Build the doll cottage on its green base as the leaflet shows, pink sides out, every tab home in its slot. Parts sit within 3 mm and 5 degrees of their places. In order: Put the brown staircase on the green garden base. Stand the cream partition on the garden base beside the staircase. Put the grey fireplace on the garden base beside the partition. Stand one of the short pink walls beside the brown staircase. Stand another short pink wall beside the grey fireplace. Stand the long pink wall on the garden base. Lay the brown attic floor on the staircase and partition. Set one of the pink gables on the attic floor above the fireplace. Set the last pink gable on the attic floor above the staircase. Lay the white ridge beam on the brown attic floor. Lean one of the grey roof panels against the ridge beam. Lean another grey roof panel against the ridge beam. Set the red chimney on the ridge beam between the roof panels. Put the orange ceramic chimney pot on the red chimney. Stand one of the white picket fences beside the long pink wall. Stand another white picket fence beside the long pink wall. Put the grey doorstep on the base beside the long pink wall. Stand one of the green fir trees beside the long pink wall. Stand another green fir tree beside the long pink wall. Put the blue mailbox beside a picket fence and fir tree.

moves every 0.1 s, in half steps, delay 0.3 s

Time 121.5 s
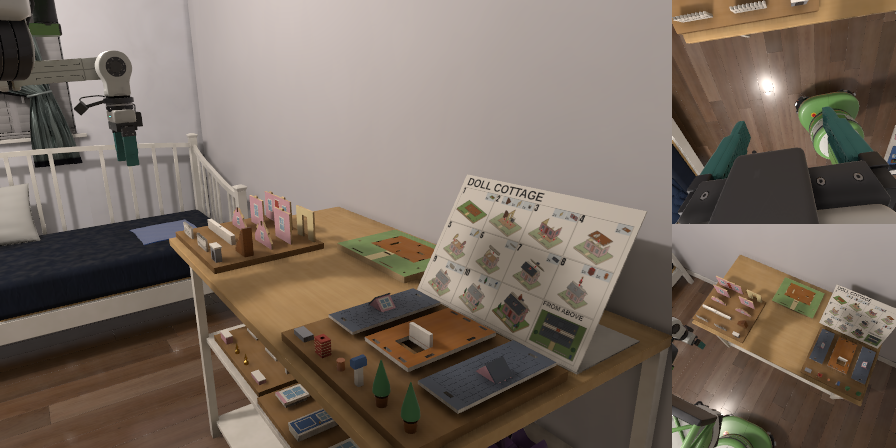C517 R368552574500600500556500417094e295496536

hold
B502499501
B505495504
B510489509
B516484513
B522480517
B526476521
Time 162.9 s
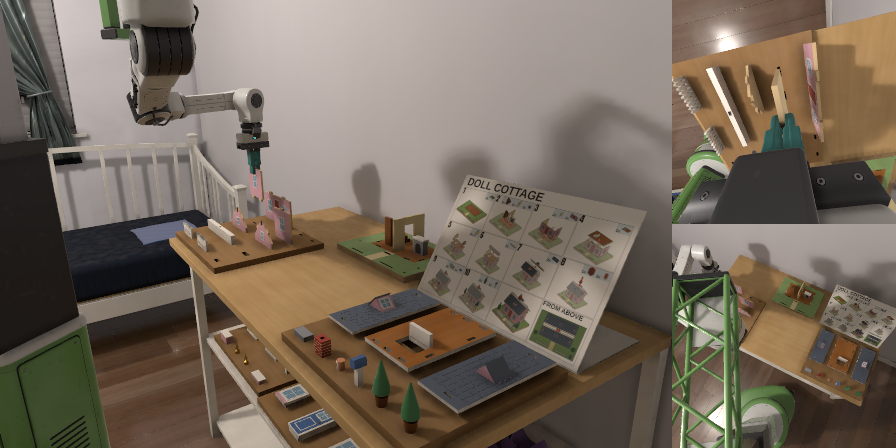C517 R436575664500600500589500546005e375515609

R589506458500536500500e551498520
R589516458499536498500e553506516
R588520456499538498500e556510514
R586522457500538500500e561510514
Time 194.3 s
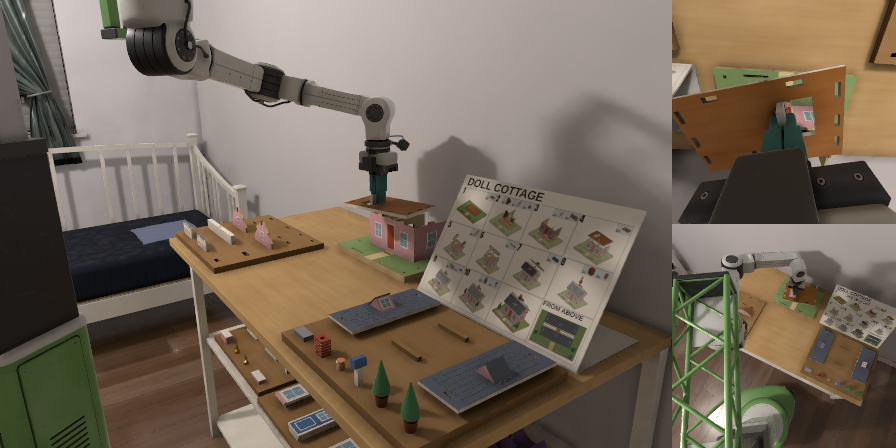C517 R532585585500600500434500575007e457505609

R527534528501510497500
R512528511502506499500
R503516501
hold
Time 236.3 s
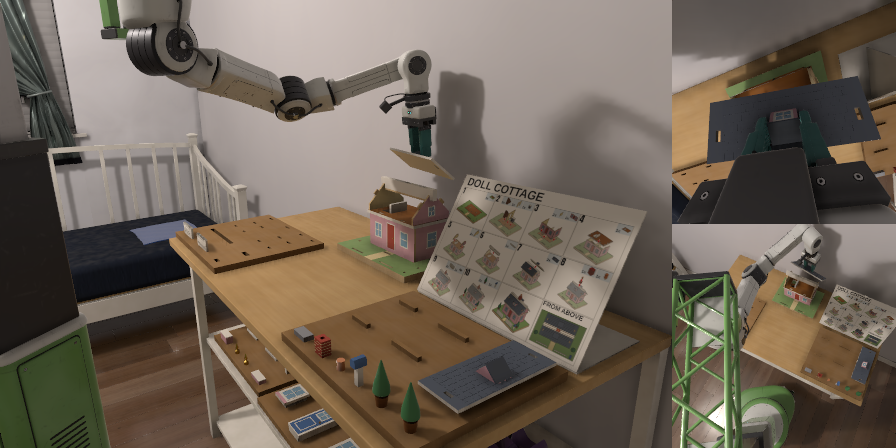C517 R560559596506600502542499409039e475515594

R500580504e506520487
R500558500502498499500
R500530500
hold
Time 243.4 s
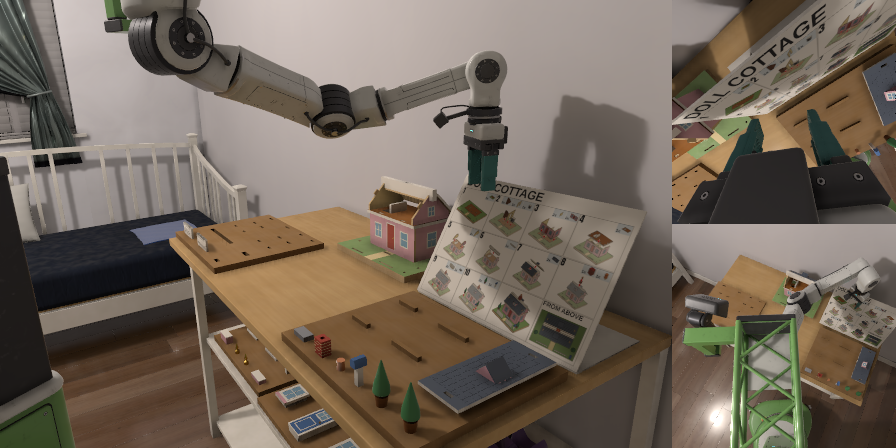C517 R577564508501600501505500400058e500523535

R486550400500538500500
R483548399500538500500
R483548399500540500500
R484548401500540500500e518512453
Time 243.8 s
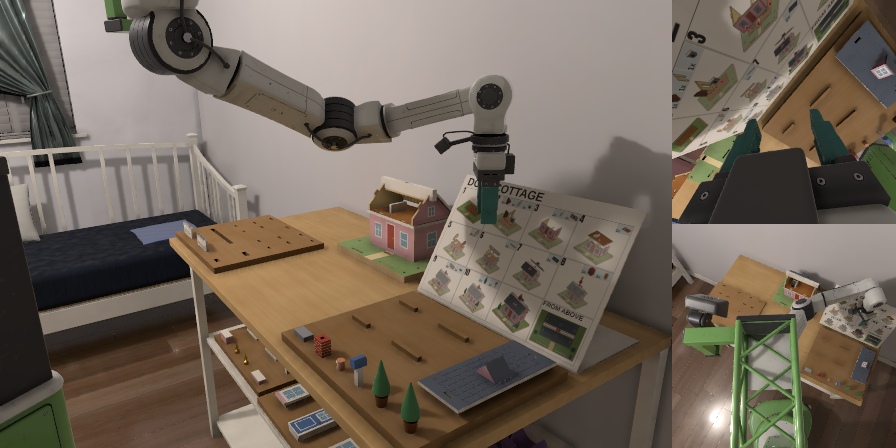C517 R574575486501600500476500403064e502529527

R486548400500538500500
R486548400498538501500
R483552399498538501500
R484552401500538500500
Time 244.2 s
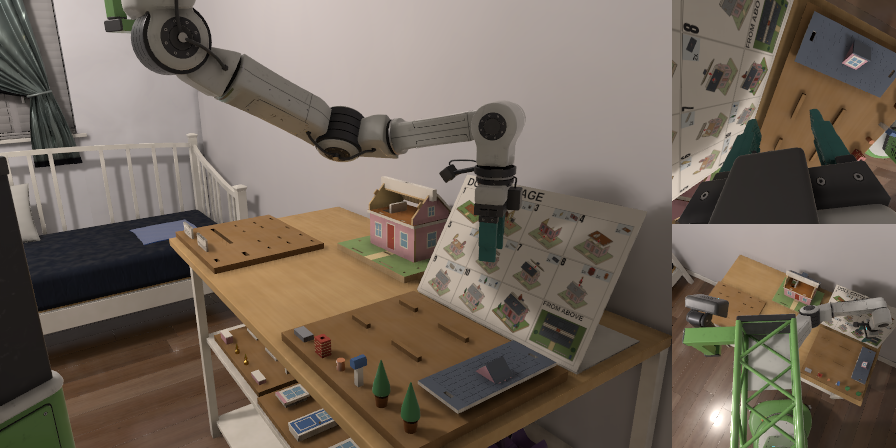C517 R571585465501600500449501414064e506532516

R486554403500540500500
R487558409500538500500
R489558424499530498500
R491552442499522498500
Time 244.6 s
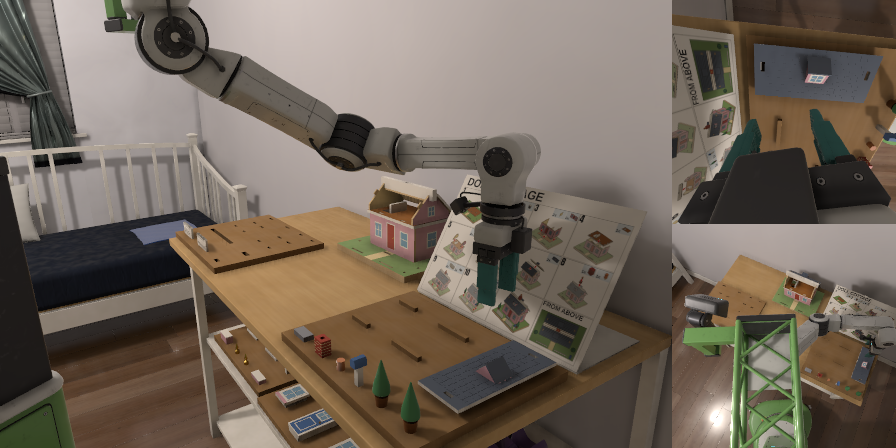C517 R567597443500600500426500432064e509535502

R495540465500512500500
R498530482500506500500
R498516494
hold
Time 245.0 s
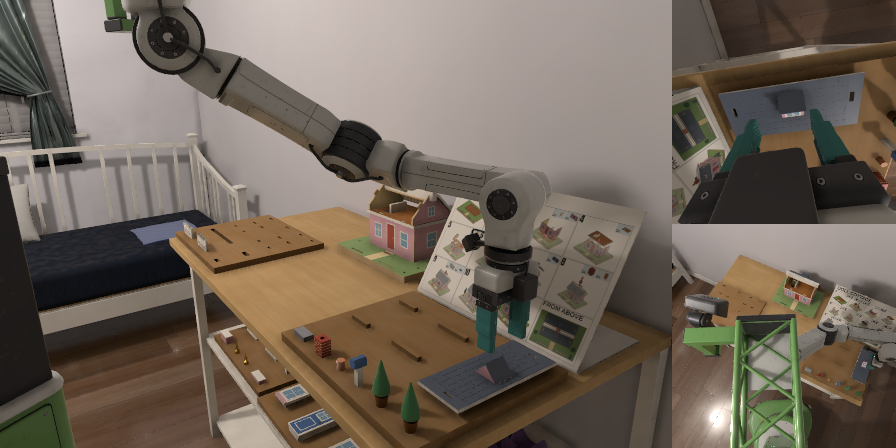C517 R565608430499600500416500446064e510537490

hold
hold
hold
hold
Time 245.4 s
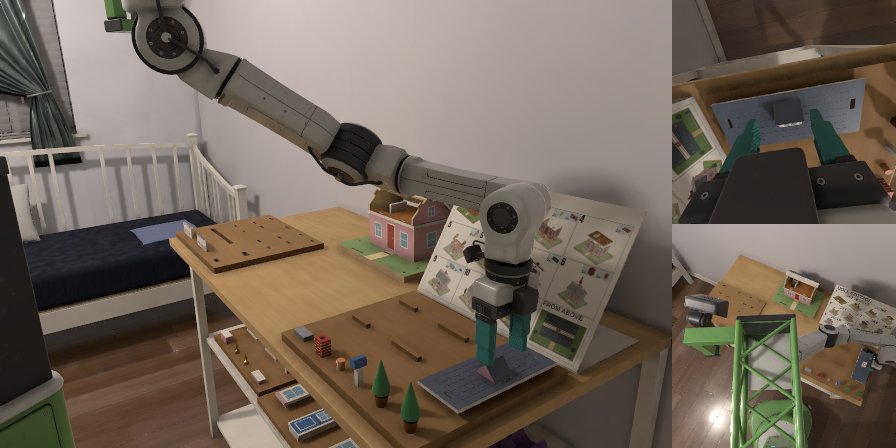C517 R565610430500600500415500447064e509538489

Re508488505
Re514478508
Re516474506
Re518472505
Re517472504
hold
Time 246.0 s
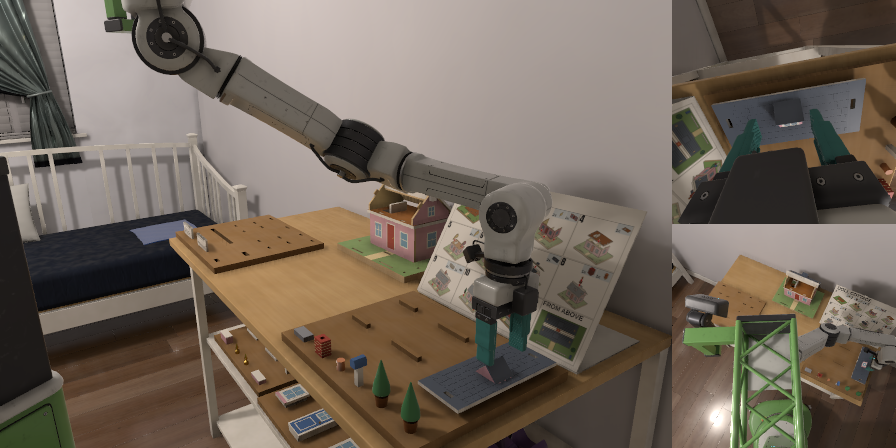C517 R565610430500600500415500447064e512534490

hold
hold
R493516497499502498500
R490534495499502498490
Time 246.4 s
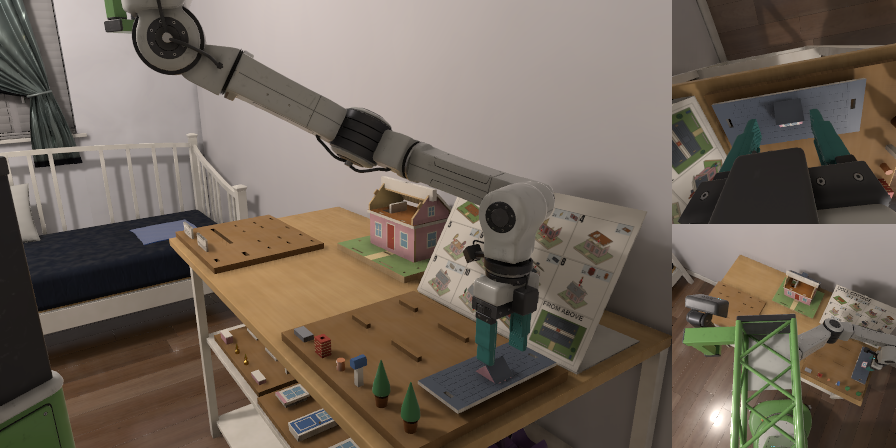C517 R565610430500600500415500447064e514530491

R491542496
R497536499e496508486
R500522500e499502491
hold
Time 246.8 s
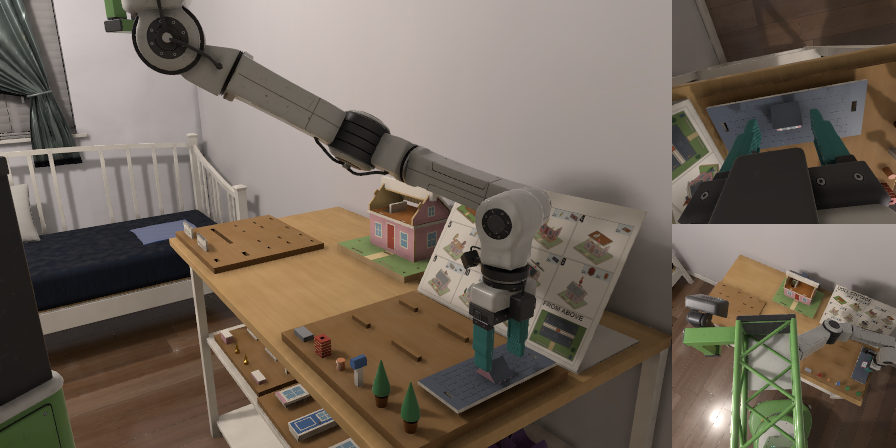C517 R564614429500600500415500448064e513532490

hold
R500500500500500500460
R500500500500500500460
R500498500500500500460
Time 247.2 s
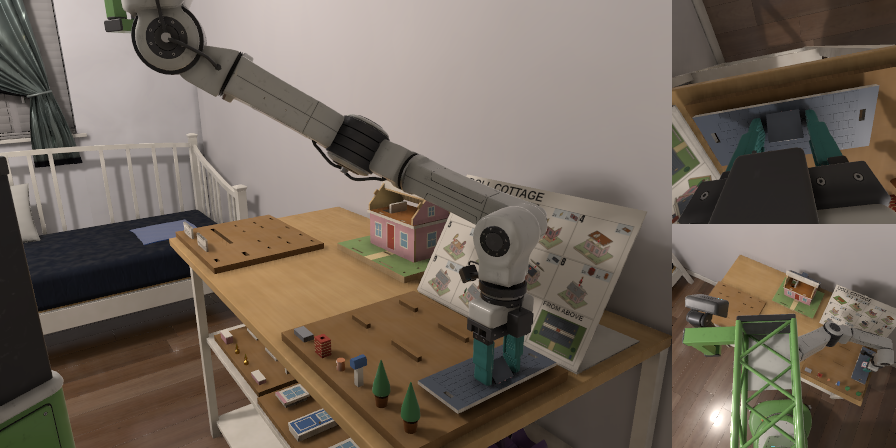C517 R564619429500600500415500448054e512533488

R500498500500500500490
R500498500500500500490
R500500500500500500490
hold
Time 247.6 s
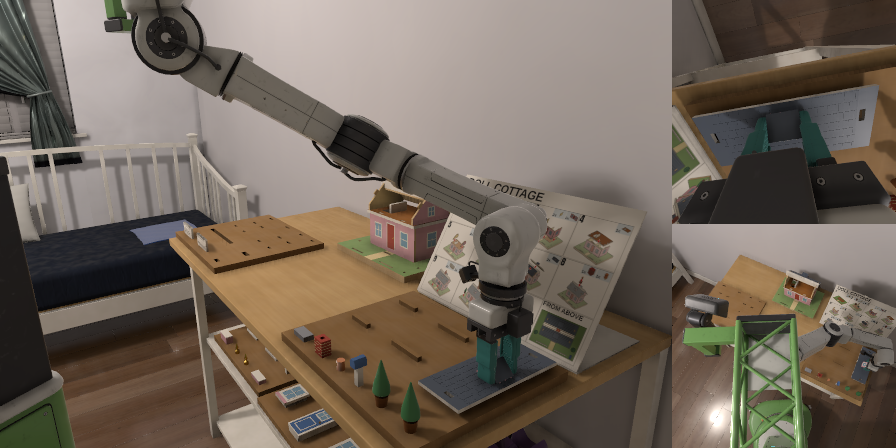C517 R564619429500600500415500448039e512534488

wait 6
R499498498
hold
hold
hold
R500484500
R500466500
